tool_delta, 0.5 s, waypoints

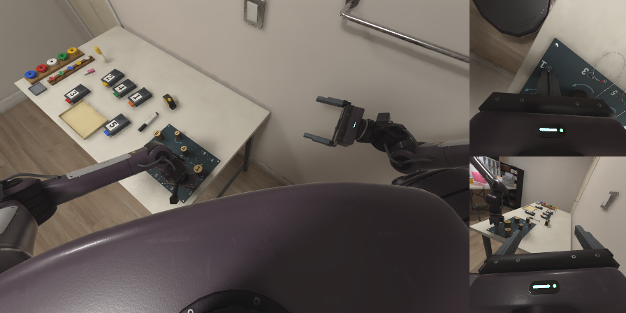R 247 442 343, -92 7 39, 34 -37 86, 110. L -201 745 207, 0 100 0, -99 0 15, 2. Base. Camera 763, 0 90 43, 100 0 0

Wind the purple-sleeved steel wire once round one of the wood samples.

R500500500500500500500 L500501500501500500523 B500500500
